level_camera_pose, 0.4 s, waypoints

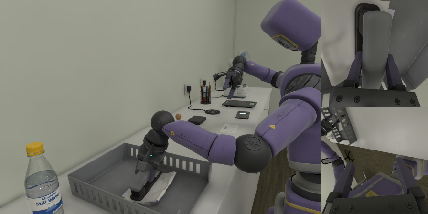R 301 180 951, -46 71 -53, 47 70 54, 68. L -61 341 556, -34 93 14, -86 -36 36, 36. Camera 387, -1 24 97, 100 4 0
R575545488454571447547570554068 L485585389466593514414464536036

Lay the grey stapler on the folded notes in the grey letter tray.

R575545488454570446546571553068 L485585389467593514414464536061
